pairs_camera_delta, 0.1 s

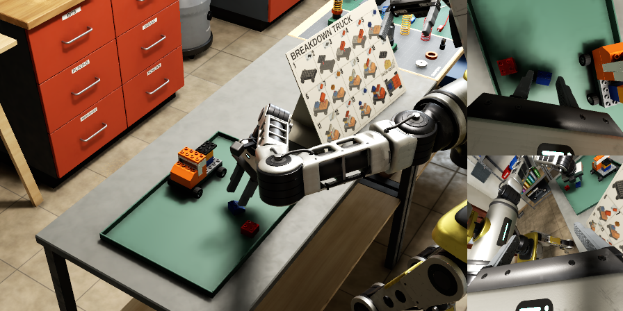R 418 -303 1687, -38 87 -32, -70 -5 71, 110. L 10 92 1642, -40 83 38, -48 -54 69, 46. Base. Camera 1989, -1 -78 -62

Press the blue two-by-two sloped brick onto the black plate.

R: position x=+0 y=+0 z=+0 | L: position x=+0 y=+2 z=+1 rotation rx=+0.0 ry=+0.0 rz=-0.2 | base forward=+0 left=+0 turn_left=+0.0
